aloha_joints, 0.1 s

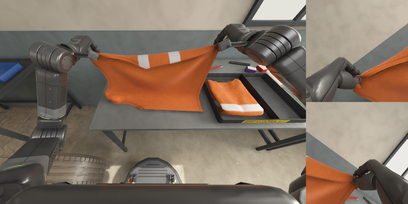R joints 72 63 -49 118 34 -64 53, 571 -290 344, 62 0 -79, 79 0 62, 0, tips 18 45 124, 23 60 128, 4 57 127, -13 48 122, -27 49 110. L joints 44 33 -10 119 22 -79 23, 574 272 305, 59 -1 -80, -80 0 -59, 0, tips 16 -42 124, 22 -57 127, 3 -54 126, -13 -47 121, -28 -49 110. Torso joints 278. Base. Head 0 50. Camera 94 0 560, 60 0 -80, 0 -100 0
[0.769, 0.573, -0.171, 2.070, 0.383, -1.374, 0.404, 0.00, 0.016, -0.042, 0.124, 0.022, -0.057, 0.127, 0.003, -0.054, 0.126, -0.013, -0.047, 0.121, -0.028, -0.049, 0.110, 1.251, 1.099, -0.846, 2.057, 0.593, -1.120, 0.927, 0.00, 0.018, 0.045, 0.124, 0.023, 0.060, 0.128, 0.004, 0.057, 0.127, -0.013, 0.048, 0.122, -0.027, 0.049, 0.110, 0.278, 0.000, 0.000, 0.000, 0.002, 0.874]

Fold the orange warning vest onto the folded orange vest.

[0.770, 0.572, -0.172, 2.066, 0.384, -1.373, 0.403, 0.00, 0.022, -0.087, 0.095, 0.018, -0.024, 0.111, 0.005, -0.040, 0.118, -0.013, -0.048, 0.121, -0.028, -0.049, 0.110, 1.252, 1.097, -0.847, 2.053, 0.594, -1.119, 0.925, 0.00, 0.022, 0.088, 0.096, 0.019, 0.027, 0.112, 0.005, 0.040, 0.118, -0.013, 0.048, 0.122, -0.027, 0.049, 0.110, 0.278, 0.004, 0.000, 0.000, 0.003, 0.874]
